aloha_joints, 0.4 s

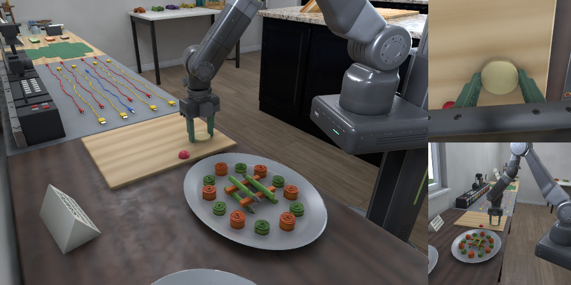R joints -4 53 90 0 37 69, 554 -34 26, 0 0 -100, -91 -42 0, 55. Torso joints 452. Camera 631 793 461, -12 -87 -49, -99 15 -2
[-0.064, 0.930, 1.573, -0.002, 0.637, 1.206, 0.50, 0.452]

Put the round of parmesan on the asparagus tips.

[-0.077, 0.854, 1.582, -0.002, 0.704, 1.219, 0.48, 0.452]
